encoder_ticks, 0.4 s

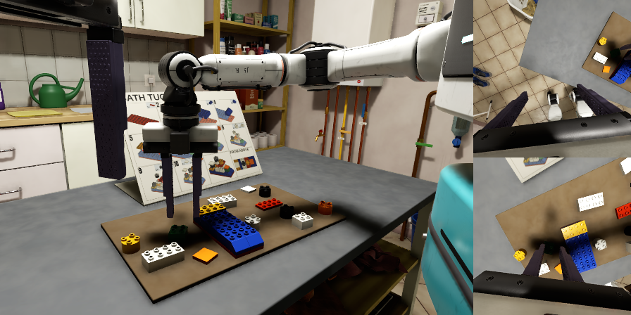R joints 82 44 -87 92 -96 88 -66, 498 -233 65, -1 -1 -100, -91 -41 1, 38. L joints 113 29 -95 100 -70 92 -110, 429 99 234, 0 0 -100, 0 -100 0, 128. Torso joints 342. Base. Camera 236 251 318, 30 -92 -26, -95 -32 3
2983,2549,1061,3098,960,3055,1296,38,3331,2377,964,3181,1257,3100,798,128,342,0,0,2048

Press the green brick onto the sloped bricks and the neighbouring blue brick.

2980,2522,1044,3083,951,3033,1371,38,3330,2378,963,3181,1257,3100,798,128,342,0,0,2048
